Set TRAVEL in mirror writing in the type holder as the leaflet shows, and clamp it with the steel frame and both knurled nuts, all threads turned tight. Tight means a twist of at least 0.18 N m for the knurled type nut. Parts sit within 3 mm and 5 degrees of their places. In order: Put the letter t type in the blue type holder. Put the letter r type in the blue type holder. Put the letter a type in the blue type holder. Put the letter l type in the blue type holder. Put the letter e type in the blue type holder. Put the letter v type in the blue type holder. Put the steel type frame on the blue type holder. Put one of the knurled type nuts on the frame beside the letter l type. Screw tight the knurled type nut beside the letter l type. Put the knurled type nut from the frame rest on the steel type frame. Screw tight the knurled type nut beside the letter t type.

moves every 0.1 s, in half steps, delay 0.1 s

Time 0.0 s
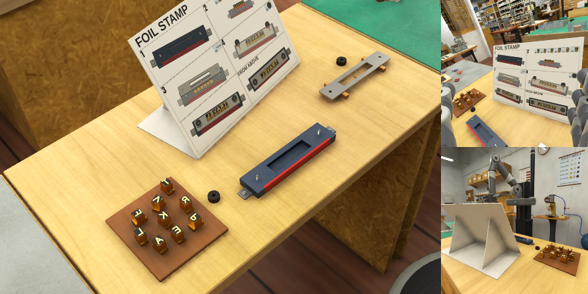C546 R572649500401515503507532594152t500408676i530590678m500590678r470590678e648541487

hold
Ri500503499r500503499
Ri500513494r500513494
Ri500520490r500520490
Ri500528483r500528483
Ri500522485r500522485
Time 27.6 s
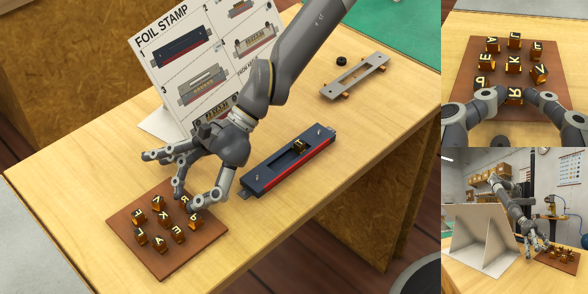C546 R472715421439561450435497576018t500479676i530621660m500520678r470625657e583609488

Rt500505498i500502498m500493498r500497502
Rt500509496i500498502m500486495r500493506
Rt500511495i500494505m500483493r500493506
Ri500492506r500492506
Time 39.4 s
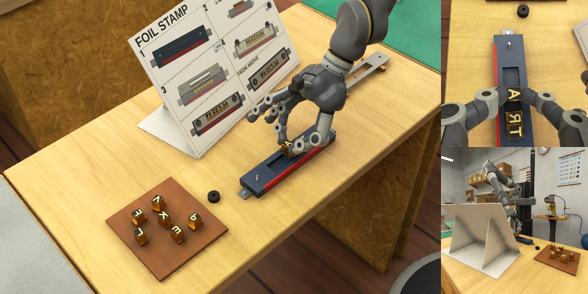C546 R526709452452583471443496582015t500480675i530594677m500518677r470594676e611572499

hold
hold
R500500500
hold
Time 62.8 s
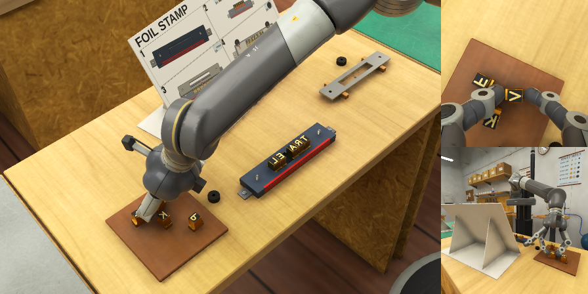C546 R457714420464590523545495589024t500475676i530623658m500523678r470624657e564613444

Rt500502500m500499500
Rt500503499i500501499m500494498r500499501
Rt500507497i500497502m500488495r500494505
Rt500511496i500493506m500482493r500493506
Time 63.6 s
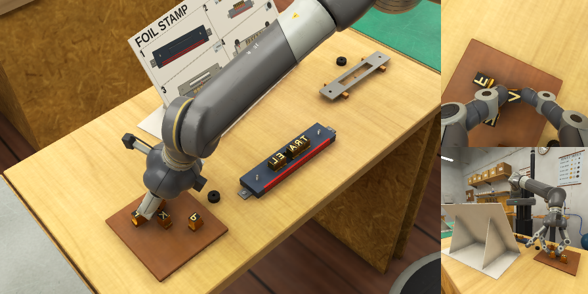C546 R458712421464590524547495588015t500480675i530611668m500518677r470613666e564611445

R539476512506532510500i500493505r500492505
R554480520509546511500i500492505m500484494r500492505
R564486522510556512500r500492505
R569488525512562511500i500500499r500492504
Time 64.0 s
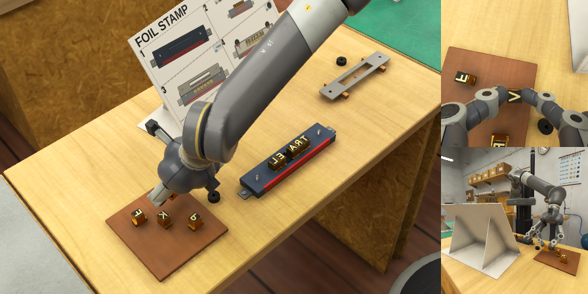C546 R469708425466585541573497568015t500480675i530602673m500518677r470603672e565600442

R572490528512566505500i500500499
R573492530510568502500i500498501r500496502
R573492530507568499500i500494503r500496502e496506474
R571490531504568499500
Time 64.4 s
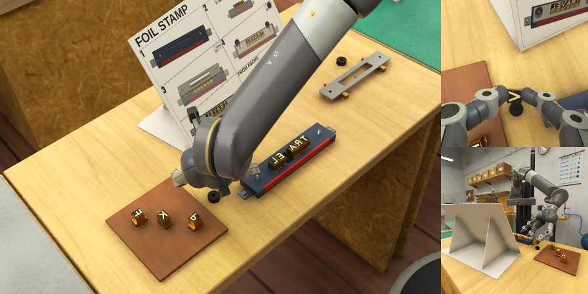C546 R485706432488581558597497524015t500480675i530601674m500518677r470597676e565597435

R571490534500568497500
R571490534497568497500i500497501r500499500
R572490535493566498500
R572490535487566500500
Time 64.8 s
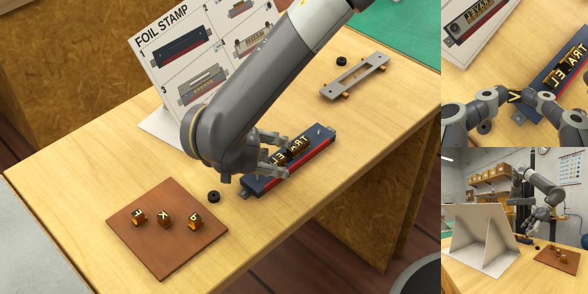C546 R502704439517582554597497474015t500480675i530596676m500518677r470594677e566594438

R572490538486566502500e515476564
R568492536484564506500e526474589
R561498532485556507500e528482594
R551502525487544506500e529488583
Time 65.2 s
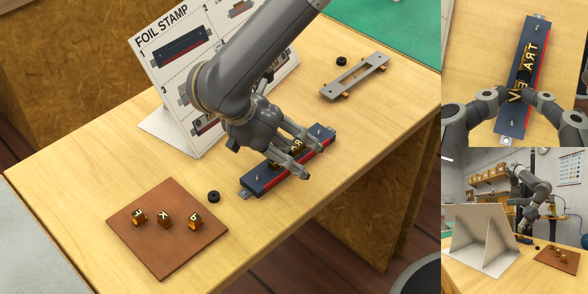C546 R517702446533589533575497434015t500480675i530595676m500518677r470594676e571588455

R534508515491530505500e520496554
R518508508496516501500
R507506502499508498500
hold
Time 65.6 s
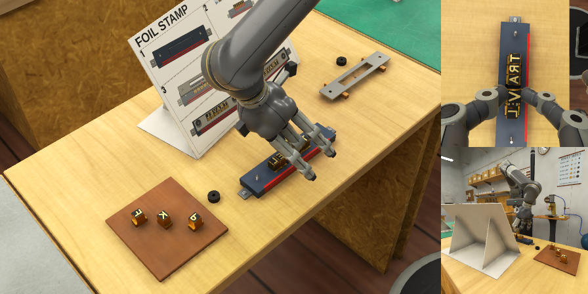C546 R522704448535590524564496423015t500480675i530595676m500518677r470594676e574587462

hold
hold
R501500502
R504504502
R505508503
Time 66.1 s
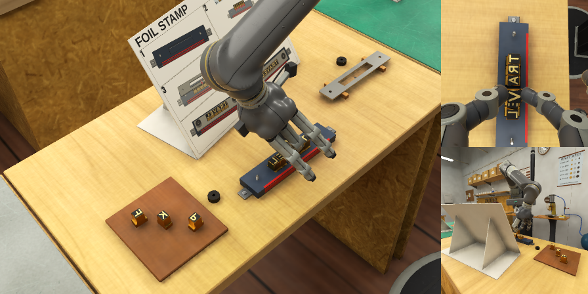C546 R522705449535590524564496423015t500480675i530595676m500518677r470594676e574587462

R505512503497498500500
R501516502
R500518500500500500500
R500518500
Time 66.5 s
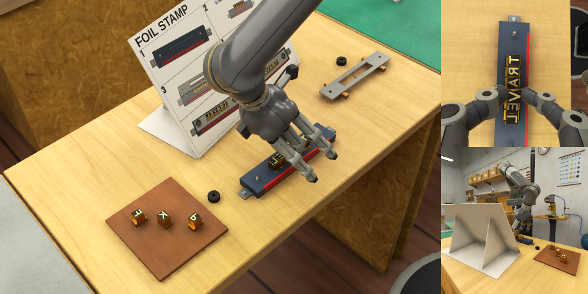C546 R523708449535591523564495424015t500480675i530595676m500518677r470594676e574589463

R500512500
R501506502
hold
hold
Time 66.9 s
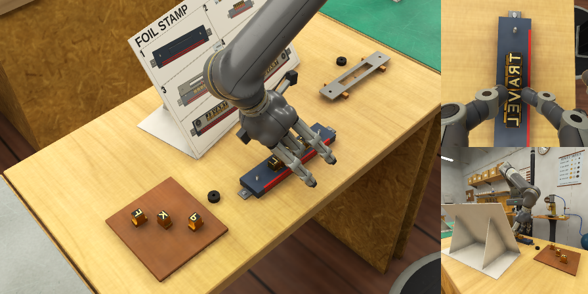C546 R523710449535590524564495424015t500480675i530595676m500518677r470594676e573591463

hold
hold
R499500498
R500502497501502502500
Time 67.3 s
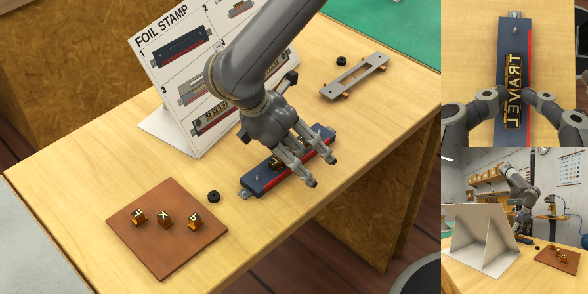C546 R523710449535590524564495424015t500480675i530595676m500518677r470594676e573591463

R502506499
R500510500
R500514500
R500510500
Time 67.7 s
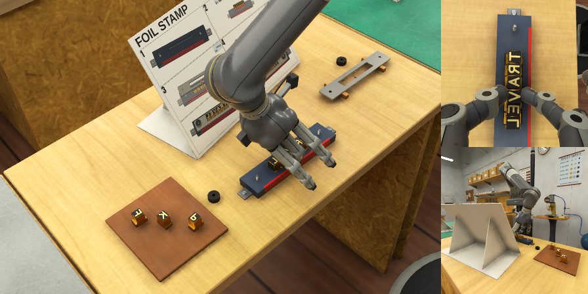C546 R523713449535591524564496423015t500480675i530595676m500518677r470594676e573592462

R500506500
hold
hold
hold
Rt500507498i500501500m500489496r500502499
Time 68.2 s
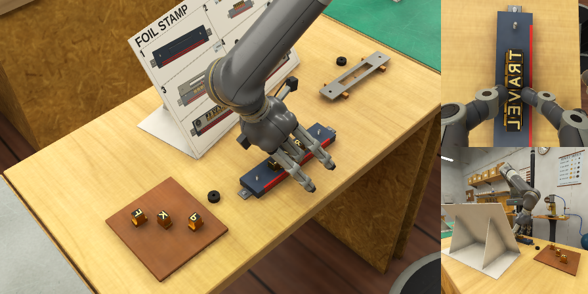C546 R523714449535591524564496423015t500480675i530595676m500518677r470594676e572592462

Rt500488506i500509496m500509504r500510495
Rt500460509i500518490m500536507r500520489
Rt500437503i500522485m500556504r500521487
Rt500442499i500520486m500560497r500516489
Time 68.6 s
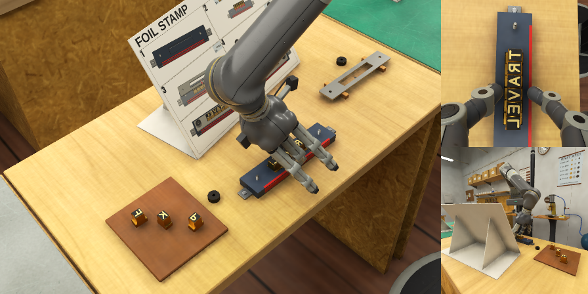C546 R523713449535591524564496423076t500450684i530611667m500549685r470612667e572592462

Rt500458492i500514489m500541493r500513490
Rt500480494m500522495
Rt500489495m500509497
Rt500493497i500502498m500503499
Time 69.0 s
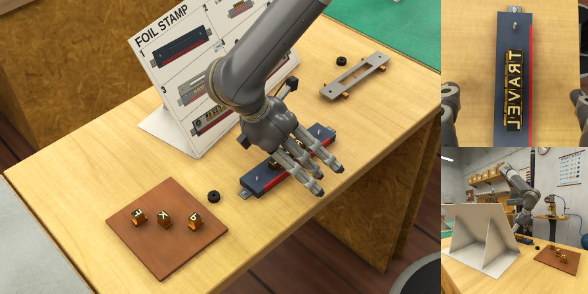C546 R523713449535591524564496423152t500411678i530623659m500590678r470625657e572592462

R501496502t500505498i500502498m500491499
R503490500t500510499m500488500
R505484506t500511500m500489500
R510482515502500499500t500509499m500489499
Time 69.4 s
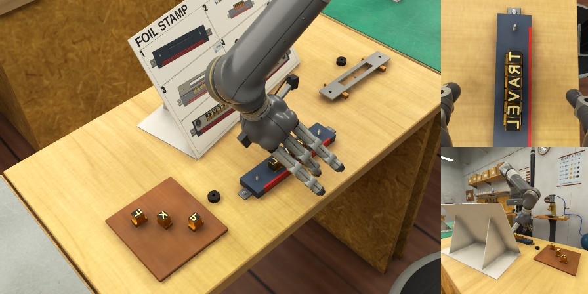C546 R523711449535591524564496423137t500418676i530622659m500579678r470625657e573591463

R519484528502500496500t500508500m500489500
R527490540502500496500t500507500m500489500
R533496548503500497500t500506500m500488500e518486530
R537500553503500497500t500507499m500488500e519490534
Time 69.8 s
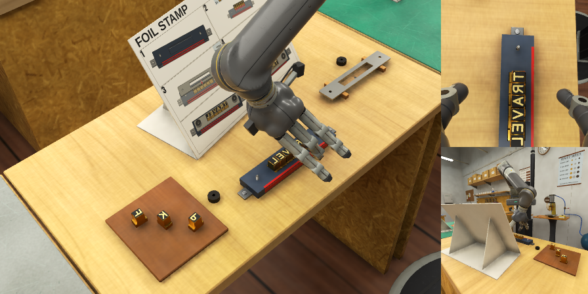C546 R529709457537589526564496423115t500427677i530622659m500565678r470625657e576587468

R537502555t500507499m500488500e521488534
R537504555t500508499m500488500e524486535
R538504554t500508500m500488499e527486538
R538502554498500501500t500509500m500488494e531484539
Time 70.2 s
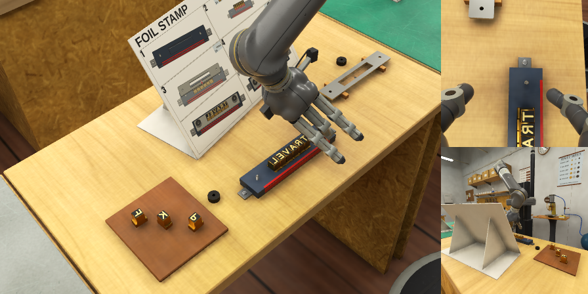C546 R537710470537589526564496423092t500435676i530622659m500550678r470625657e582584476

R538502557498500504500t500510500m500488488e536482543
R540502556497500505500t500510500m500487484
R538502554494500505500t500510500m500496493
R540502556494500508500t500510499m500497494
